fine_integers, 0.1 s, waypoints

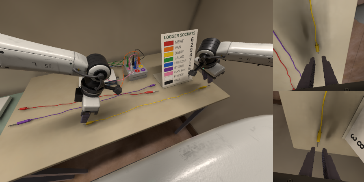R 388 -563 926, 0 -60 -80, 100 0 0, 21. L 386 129 919, 0 49 -87, -100 -1 0, 21. Base. Camera 143 -26 1302, 61 -22 -76, -34 -94 0
38836,-56291,92638,18478,18520,-6194,2069,38646,12945,91914,-19386,19277,5124,2064,0,0,0

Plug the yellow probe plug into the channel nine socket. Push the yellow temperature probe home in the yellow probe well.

38797,-56305,92101,18457,18550,-6147,2069,38631,12955,91939,-19386,19279,5131,2064,-40,0,-1
